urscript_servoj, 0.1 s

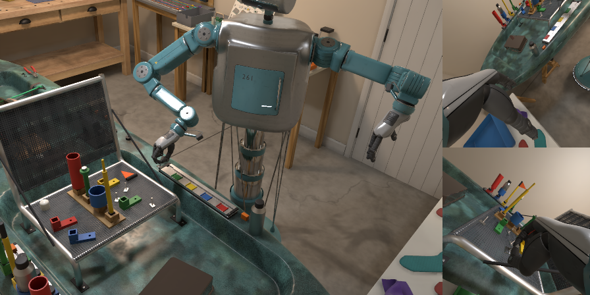R joints 25 55 -69 119 -15 -88 107, 403 -318 90, 29 -17 -94, 77 -54 34, 0, tips 17 37 106, 20 53 108, 6 45 62. L joints 71 71 -48 86 91 -94 -27, 431 460 355, -23 20 -95, -73 61 31, 96, tips 15 12 123, 21 -106 124, 4 -106 125. Torso joints 467. Base. Camera 1650 159 1066, -82 -15 -55, -23 97 6
servoj([0.4437, 0.9516, -1.2108, 2.0739, -0.2696, -1.5315, 1.8619]) # right
rq_move(255) # right
set_thumb([0.017, 0.037, 0.106]) # right
set_index([0.020, 0.053, 0.108]) # right
set_middle([0.006, 0.045, 0.062]) # right
servoj([1.2332, 1.2452, -0.8387, 1.5091, 1.5821, -1.6402, -0.4724]) # left
rq_move(0) # left
set_thumb([0.015, 0.012, 0.123]) # left
set_index([0.021, -0.106, 0.124]) # left
set_middle([0.004, -0.106, 0.125]) # left
set_torso([0.467])
set_base([0.000, 0.000, 0.0000])

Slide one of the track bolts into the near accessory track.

servoj([0.3310, 0.9476, -1.3117, 2.1351, -0.5035, -1.6711, 1.9499]) # right
set_thumb([0.018, 0.040, 0.105]) # right
set_index([0.020, 0.050, 0.106]) # right
servoj([1.2348, 1.2443, -0.8387, 1.5087, 1.5811, -1.6415, -0.4721]) # left
